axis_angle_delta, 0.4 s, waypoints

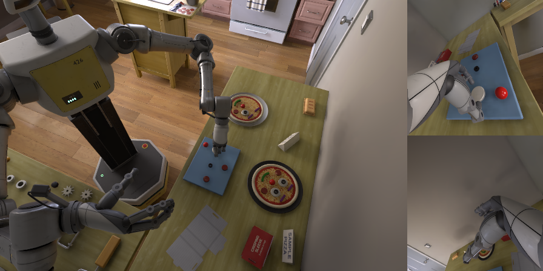R 709 -38 1345, -10 98 -17, 99 10 2, 104, tips 9 -10 133, 25 112 135, 7 113 135, -11 113 131. L 565 346 880, 2 -2 -100, -71 71 -2, 31, tips 14 -18 123, 16 -83 124, 7 -47 80, -11 -44 71. Camera 917 -65 1831, -40 37 -84, 67 74 0

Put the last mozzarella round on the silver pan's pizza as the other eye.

right position: 0.0 0.0 0.0; rotation: 0.67 -0.74 -0.04 0.1
left position: -0.1 0.0 -0.7; rotation: 0.78 -0.56 0.26 0.1; gripper: 3.1; thumb: 0.0 0.0 0.0; index: 0.0 0.0 0.0; middle: 0.0 0.0 -0.1; ring: 0.0 0.0 0.0
